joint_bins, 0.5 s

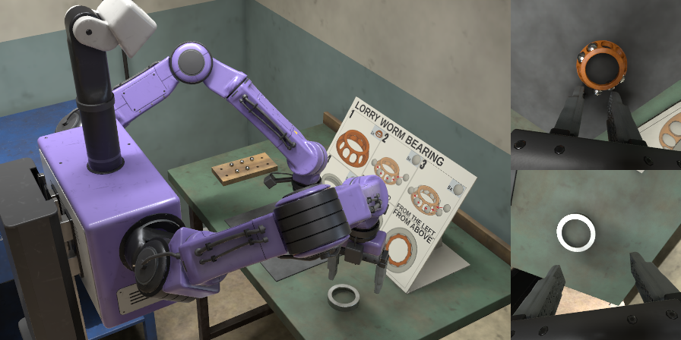R joints 145 41 26 114 102 70 -14, 461 -253 964, 0 0 -100, 59 -81 0, 87. L joints 123 -4 35 85 -21 -57 11, 512 16 884, 0 0 -100, 80 59 0, 32. Torso joints 745. Base. Camera -204 -1033 1911, 40 73 -56, 87 -49 -1

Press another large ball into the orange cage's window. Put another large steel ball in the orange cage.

128 127 129 128 128 128 128 235 148 151 126 151 127 124 121 88 128 128 128 128
